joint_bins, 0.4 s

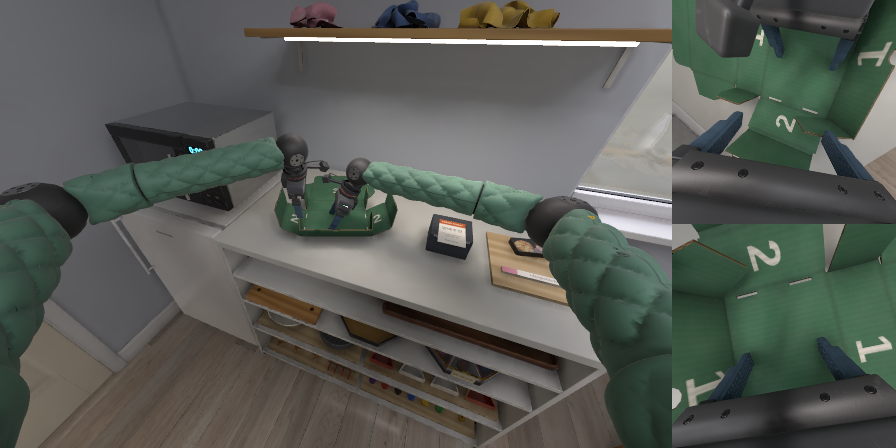R joints 78 29 -86 86 94 -66 -36, 860 14 18, 0 43 -90, 100 0 0, 89. L joints 83 38 -84 103 68 -85 -25, 842 117 112, 32 0 -95, -95 -1 -32, 110. Torso joints 650. Base. Head 0 38. Camera 147 1 561, 78 0 -62, 0 -100 0

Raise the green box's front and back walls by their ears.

128 128 128 128 128 128 128 208 126 122 128 113 127 133 119 255 128 128 128 128 128 128
